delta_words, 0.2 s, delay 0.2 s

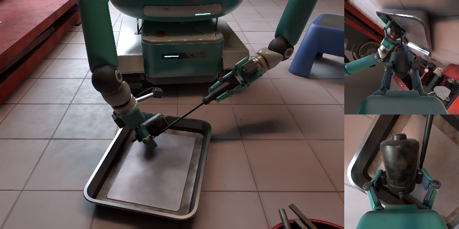R -76 535 631, 36 92 16, 42 0 -91, 85. L 130 418 687, -82 42 -38, 57 51 -64, 22. Camera 566, 0 58 81, 100 0 0

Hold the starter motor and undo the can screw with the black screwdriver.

R up 2 tipaway 0 close 10 L left 5 down 2 near 2 tipnear 8 cw 4 tipright 4 close 22
